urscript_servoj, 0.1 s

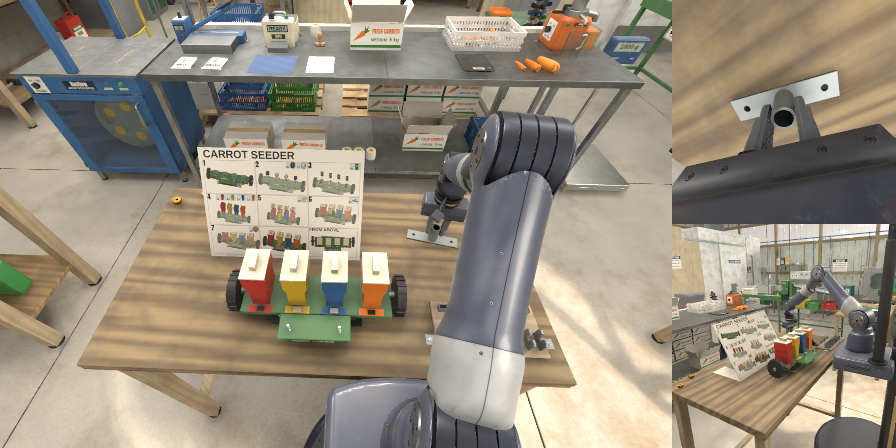R joints 12 54 72 0 55 1, 578 -111 42, -1 0 -100, 22 98 0, 27. Torso joints 534. Base. Camera 19 156 716, 65 2 -76, 4 -100 0
servoj([0.2095, 0.9420, 1.2538, -0.0036, 0.9570, 0.0156])
rq_move(193)
set_torso([0.534])
set_base([0.000, 0.000, 0.0000])

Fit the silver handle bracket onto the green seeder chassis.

servoj([0.2086, 0.9230, 1.2529, -0.0058, 0.9771, 0.0178])
rq_move(255)
